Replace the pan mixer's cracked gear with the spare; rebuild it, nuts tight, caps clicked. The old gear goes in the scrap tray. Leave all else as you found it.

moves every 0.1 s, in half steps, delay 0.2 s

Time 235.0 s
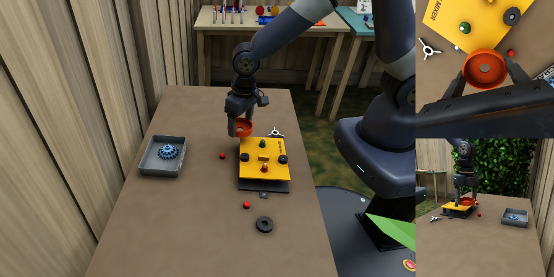C540 R524632416499600501435500424078e581511411

R561506466
R535532480
R512546494
R500544500
R501532502
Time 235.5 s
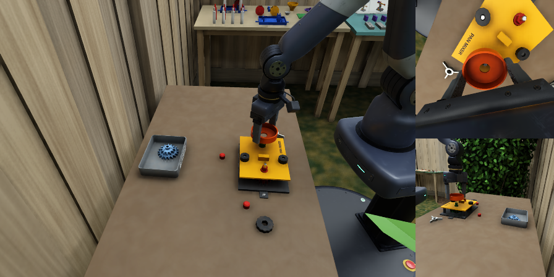C540 R537635409500600501435500424078e588508408

R501516502
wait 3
R502500499
hold
R502506499
R500510500
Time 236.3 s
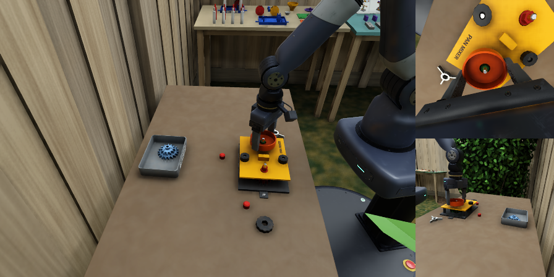C540 R537640409500600500435500424078e582511408

R500510500
R500508500
R503506501
R503502501
hold
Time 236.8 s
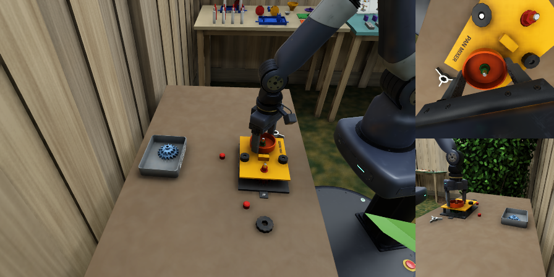C540 R537643409500600500435500424078e579512408

hold
R500500500500500500514
hold
hold
hold
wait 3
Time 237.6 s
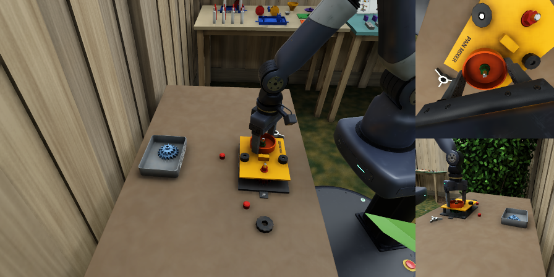C540 R537643409500600500435500424084e579512408

hold
R501488502
R501472502
R501454502500496500460
R503440501500490500460
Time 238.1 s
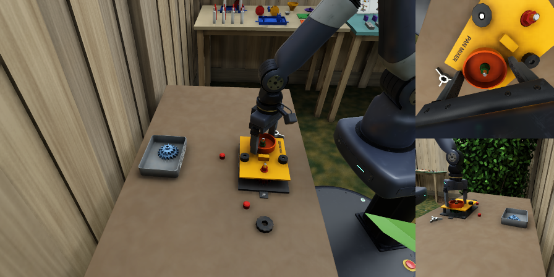C540 R537640409500600500435500424092e582511408

R512446519500474500460
R526470545499450498500
R538498568499430498500
R544520576500416500500
R544530576500412500460
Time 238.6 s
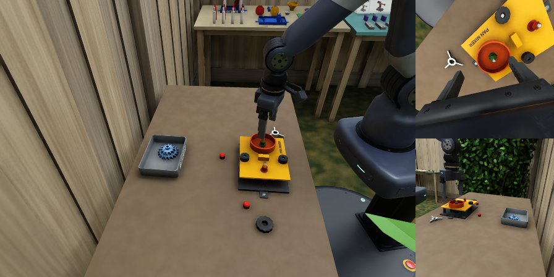C540 R541631417500600500466500406086e592506411

R542534573500412500460
R535538559503424501467
R524544537503444501500
R513546520502466499500
R505542509500486500500
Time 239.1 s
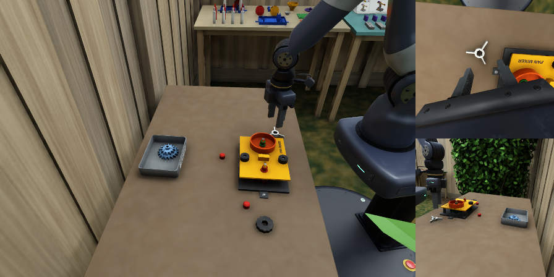C540 R551641434500600500536500407041e589508421

R502530504500496500500
hold
hold
hold
hold
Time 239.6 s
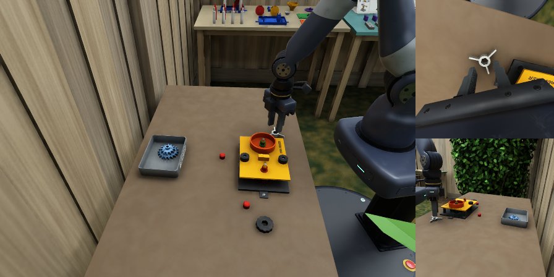C540 R552647435500600500542500409035e583512424

hold
R499500498
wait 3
R502510499
R502522499
R502528499
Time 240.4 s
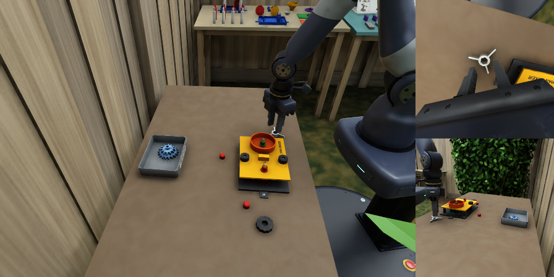C540 R551647435500600500542500409035e582512424

R500526500
R501522502
R501516502
R502508499
hold
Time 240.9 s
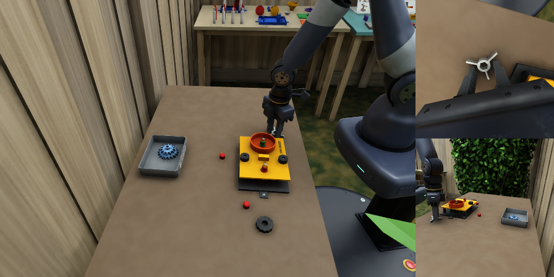C540 R551654435500600500542500409035e577516426

hold
hold
R501498502500500500465
hold
R500500500
hold
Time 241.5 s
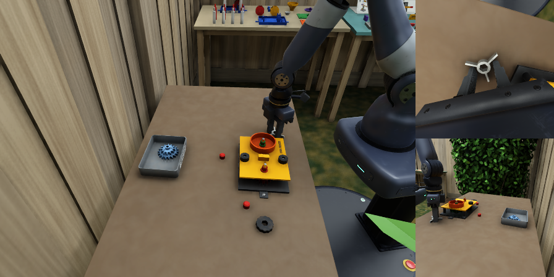C540 R552655435500600500542500409027e577516426

hold
hold
R500490500
R500474500
R502454499
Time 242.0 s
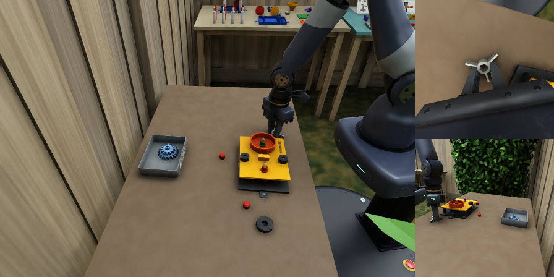C540 R551654435500600500542500409024e577516426

R500438496
R488432481
R473436456
R459442433
R451450422
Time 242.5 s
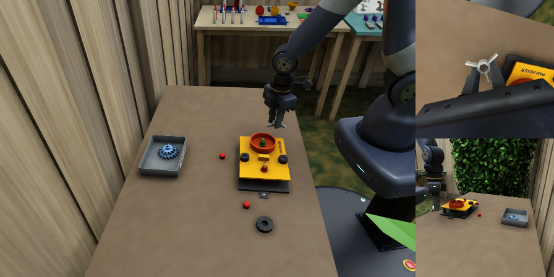C540 R549639430500600500542500409024e589508418

R453464421
R454474425
R462496439
R476526463
R490540485
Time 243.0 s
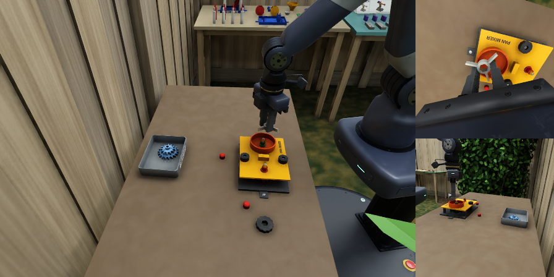C540 R537630410500600500542500409024e590507408

R497536495
R502524499
R503510501
hold
hold
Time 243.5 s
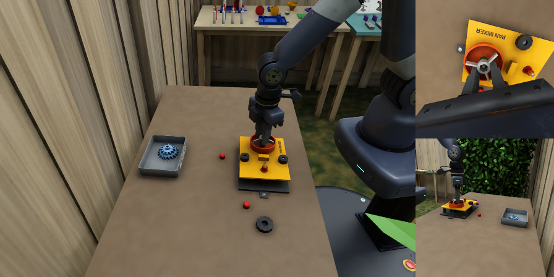C540 R535638408500600500542500409024e583510408

R501506502
R501510502
R500508500
hold
hold
hold
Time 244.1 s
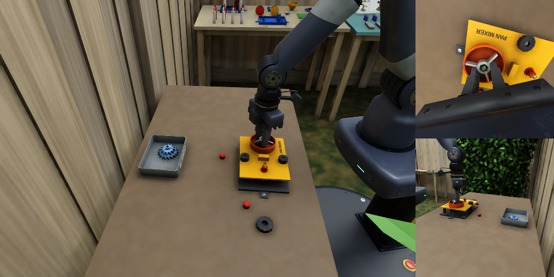C540 R535640408500600500542500409024e581511408

R503508501
R503516501
R501512502
hold
R500500500
hold
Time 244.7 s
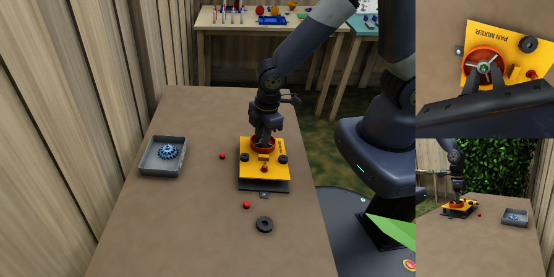C540 R535642408500600500542500409024e580512408

R500500500500500500511
hold
hold
hold
R503496501
R503482501
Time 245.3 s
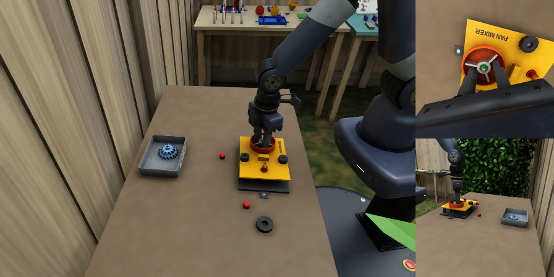C540 R535642408500600500542500409035e580512408

R500464500500500500495
R491446500
R480444501
R451476501500502500500
R420516498500506500500
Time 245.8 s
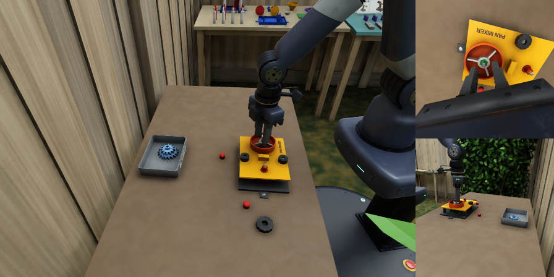C540 R535635408500600500542500409030e585509408

R409540498500506500500
R414544499500506500500
R426542500501506502500
R439538500501506502500
R460534500498506501500
